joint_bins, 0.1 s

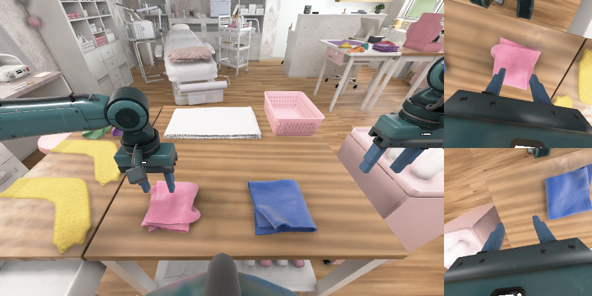R joints 78 73 -60 112 -87 109 -141, 392 -359 990, 0 0 -100, 1 100 0, 60. L joints 99 46 -96 119 96 -86 72, 384 155 927, -1 -1 -100, 0 100 -1, 51. Torso joints 341. Base. Head 0 40. Camera 114 0 1278, 77 0 -64, 0 -100 0

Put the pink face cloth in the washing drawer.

128 128 128 128 128 128 128 139 123 129 126 124 122 132 123 119 128 128 128 128 128 128
